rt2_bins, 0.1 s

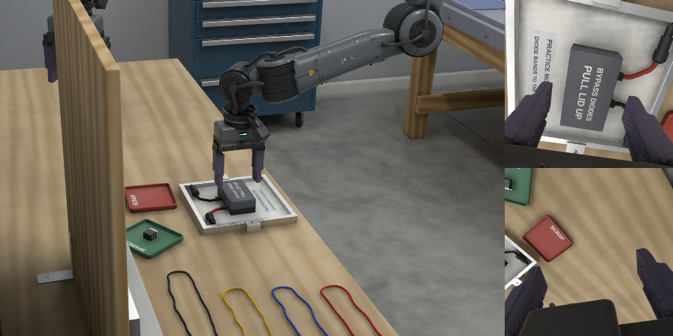R 286 -427 282, 0 0 -100, 0 -100 0, 94. L 216 -119 72, 0 0 -100, 50 -86 0, 72. Base. Camera 1694 175 818, -89 -16 -43, -19 98 4

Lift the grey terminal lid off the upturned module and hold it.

0 128 128 128 128 128 128 0 128 128 121 128 128 128 60 128 128 128
